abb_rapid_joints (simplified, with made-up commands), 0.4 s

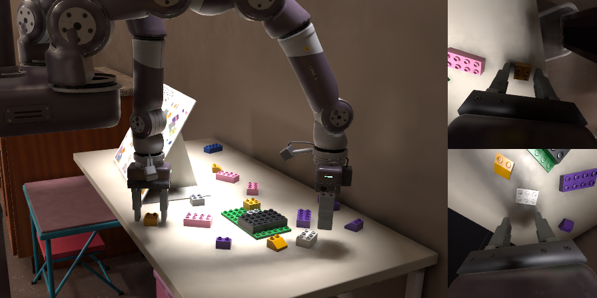R joints 22 67 11 72 0 29 19, 500 -364 71, 0 0 -100, 65 76 0, 50. L joints -59 54 35 94 -1 -3 121, 220 -81 23, 0 -1 -100, -87 49 -1, 50. Torso joints 834. Base. Camera -148 -1085 481, 47 84 -27, 88 -48 2
T_ROB_R: MoveAbsJ [21.7,67.4,11.4,72.1,0.2,28.8,18.7], v10, fine, tool0;
T_ROB_R: g_MoveTo 50.4;
T_ROB_L: MoveAbsJ [-59.4,53.9,35.1,93.5,-0.5,-3.1,120.7], v10, fine, tool0;
T_ROB_L: g_MoveTo 50.5;
Set_torso [834.1];
Set_base [0.0,0.0,0.0];

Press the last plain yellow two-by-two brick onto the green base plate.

T_ROB_L: MoveAbsJ [-59.4,54.0,35.0,93.6,-1.3,-2.8,121.5], v10, fine, tool0;
T_ROB_L: g_MoveTo 20.6;
Set_base [-0.1,0.0,0.0];
